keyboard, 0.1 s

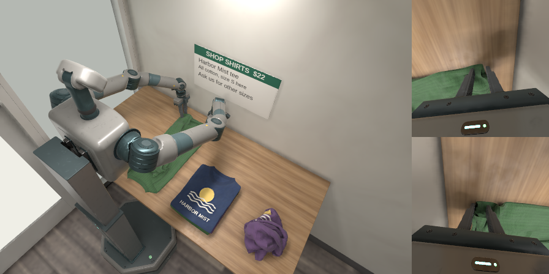R 81 1303 1122, -15 99 2, -57 -7 -82, 34. L -115 1304 1259, 8 99 -13, 57 6 82, 34. Base. Camera 1319, 3 78 63, 100 -4 0

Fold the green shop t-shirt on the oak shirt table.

R> a1 s1 x8 L> a1 s1 x10
